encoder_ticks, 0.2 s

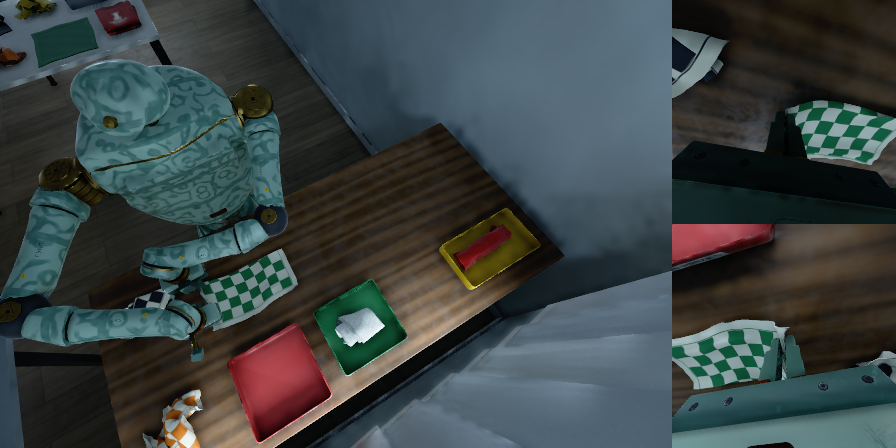R joints 103 34 -108 101 -111 86 40, 482 -144 76, -9 5 -99, 0 -100 -5, 7. L joints 84 -14 -91 87 107 -117 140, 363 -142 76, 9 4 -100, -1 100 4, 2. Torso joints 255. Base. Camera 763 118 1005, -37 21 -91, 50 87 0
3214,2438,818,3191,785,3024,2498,7,2998,1890,1008,3039,3270,717,3643,2,255,0,0,2048

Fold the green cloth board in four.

3242,2438,824,3197,798,3053,2487,4,3029,1890,1022,3052,3306,709,3656,0,255,0,0,2048
